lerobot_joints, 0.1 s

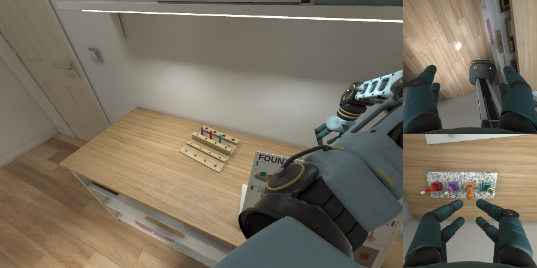R joints 31 127 -93 71 -34 60 83, 59 -742 185, 0 0 -100, 91 40 0, 21, tips 19 -19 131, 19 19 131, -19 19 131, -19 -18 131. L joints 116 42 -101 86 -71 98 -47, 509 212 341, 0 0 -100, 0 -100 0, 112, tips 19 66 131, 19 -66 131, -19 -66 131, -19 66 131. Torso joints 726. Base. Head -46 41. Camera 111 -63 634, 52 -54 -66, -72 -70 0
{"right_j1.pos": 31.4, "right_j2.pos": 127.2, "right_j3.pos": -92.7, "right_j4.pos": 70.5, "right_j5.pos": -34.0, "right_j6.pos": 60.4, "right_j7.pos": 82.6, "right_grip.pos": 19, "right_thumb_x.pos": 18.6, "right_thumb_y.pos": -18.9, "right_thumb_z.pos": 130.9, "right_index_x.pos": 18.6, "right_index_y.pos": 18.6, "right_index_z.pos": 130.8, "right_middle_x.pos": -18.6, "right_middle_y.pos": 18.8, "right_middle_z.pos": 130.7, "right_ring_x.pos": -18.6, "right_ring_y.pos": -17.8, "right_ring_z.pos": 130.8, "left_j1.pos": 116.4, "left_j2.pos": 42.2, "left_j3.pos": -100.9, "left_j4.pos": 85.9, "left_j5.pos": -71.1, "left_j6.pos": 98.4, "left_j7.pos": -46.8, "left_grip.pos": 100, "left_thumb_x.pos": 18.6, "left_thumb_y.pos": 66.1, "left_thumb_z.pos": 131.0, "left_index_x.pos": 18.6, "left_index_y.pos": -66.1, "left_index_z.pos": 131.0, "left_middle_x.pos": -18.6, "left_middle_y.pos": -66.1, "left_middle_z.pos": 131.0, "left_ring_x.pos": -18.6, "left_ring_y.pos": 66.1, "left_ring_z.pos": 131.0, "t1.pos": 726.1, "forward.pos": 0.0, "left.pos": 0.0, "turn_left.pos": 0.0, "pan.pos": -45.8, "tilt.pos": 41.3}

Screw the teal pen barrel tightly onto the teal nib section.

{"right_j1.pos": 30.9, "right_j2.pos": 127.4, "right_j3.pos": -92.2, "right_j4.pos": 71.1, "right_j5.pos": -34.2, "right_j6.pos": 60.2, "right_j7.pos": 83.2, "right_grip.pos": 19, "right_thumb_x.pos": 18.5, "right_thumb_y.pos": -19.0, "right_thumb_z.pos": 130.9, "right_index_x.pos": 18.6, "right_index_y.pos": 18.0, "right_index_z.pos": 130.7, "right_middle_x.pos": -18.6, "right_middle_y.pos": 18.3, "right_middle_z.pos": 130.8, "right_ring_x.pos": -18.6, "right_ring_y.pos": -17.7, "right_ring_z.pos": 130.9, "left_j1.pos": 116.0, "left_j2.pos": 42.0, "left_j3.pos": -101.1, "left_j4.pos": 85.0, "left_j5.pos": -71.2, "left_j6.pos": 98.3, "left_j7.pos": -47.4, "left_grip.pos": 100, "left_thumb_x.pos": 18.6, "left_thumb_y.pos": 66.1, "left_thumb_z.pos": 131.0, "left_index_x.pos": 18.6, "left_index_y.pos": -66.1, "left_index_z.pos": 131.0, "left_middle_x.pos": -18.6, "left_middle_y.pos": -66.1, "left_middle_z.pos": 131.0, "left_ring_x.pos": -18.6, "left_ring_y.pos": 66.1, "left_ring_z.pos": 131.0, "t1.pos": 726.1, "forward.pos": 8.9, "left.pos": 3.4, "turn_left.pos": 0.1, "pan.pos": -45.7, "tilt.pos": 41.3}
